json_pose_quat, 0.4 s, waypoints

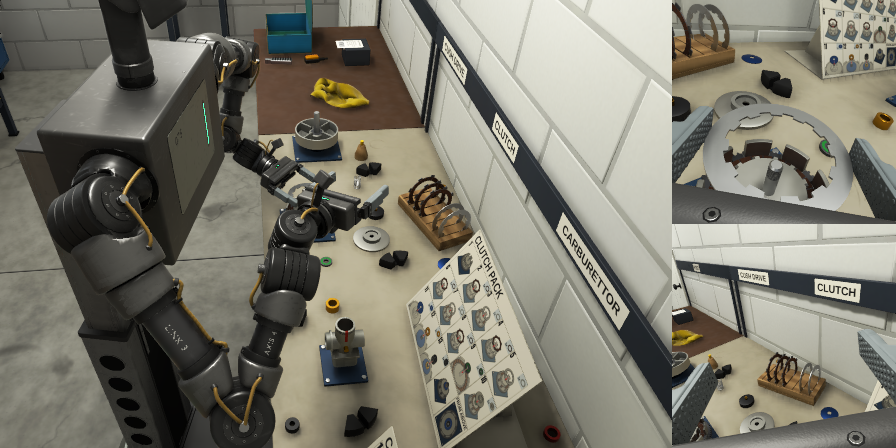R 440 28 438, 45 89 -7, 89 -44 15, 110. L 282 391 126, 87 -43 -23, -44 -90 0, 106. Base. Camera 483 -863 1105, -7 75 -65, 99 11 3
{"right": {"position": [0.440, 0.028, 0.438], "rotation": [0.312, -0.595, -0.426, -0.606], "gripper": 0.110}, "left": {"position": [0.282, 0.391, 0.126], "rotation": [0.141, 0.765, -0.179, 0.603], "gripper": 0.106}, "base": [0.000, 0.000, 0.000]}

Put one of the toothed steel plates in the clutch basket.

{"right": {"position": [0.439, 0.027, 0.438]}, "left": {"position": [0.282, 0.391, 0.087], "rotation": [0.140, 0.767, -0.178, 0.600], "gripper": 0.099}}
